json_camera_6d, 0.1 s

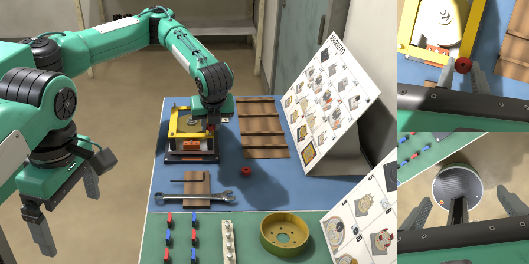R -192 131 607, 2 82 57, -31 54 -78, 110. L 34 -17 1134, -2 53 85, 99 -9 8, 27. Base. Camera 731, -2 -82 -57
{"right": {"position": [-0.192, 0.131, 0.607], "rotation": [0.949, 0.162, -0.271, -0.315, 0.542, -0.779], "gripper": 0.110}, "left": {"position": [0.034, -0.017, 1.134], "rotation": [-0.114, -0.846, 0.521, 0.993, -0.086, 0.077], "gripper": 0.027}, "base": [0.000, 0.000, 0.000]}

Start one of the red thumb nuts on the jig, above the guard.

{"right": {"position": [-0.192, 0.130, 0.607], "rotation": [0.949, 0.162, -0.271, -0.315, 0.543, -0.779], "gripper": 0.110}, "left": {"position": [0.034, -0.016, 1.135], "rotation": [-0.115, -0.845, 0.522, 0.993, -0.087, 0.078], "gripper": 0.000}, "base": [0.000, 0.000, 0.000]}
